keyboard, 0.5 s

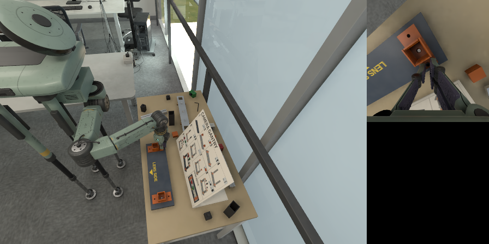R -95 898 578, 0 100 0, 37 0 93, 9. Base. Camera 939, 3 76 65, 100 -4 0

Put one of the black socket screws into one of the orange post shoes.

> w1 q11 z15
